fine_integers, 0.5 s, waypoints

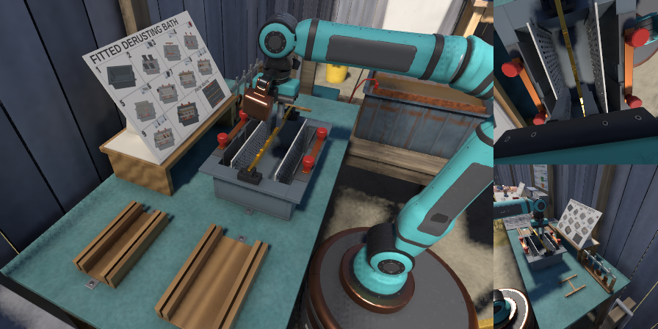R 469 114 191, 0 0 -100, -99 -12 0, 22. Base. Camera 164 759 639, 39 -65 -65, -86 -52 0
46852,11409,19135,23484,-20854,-32,2178,0,0,0

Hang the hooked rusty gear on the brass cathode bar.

59078,-4296,21151,23478,-20842,-24,2178,2,-1,0
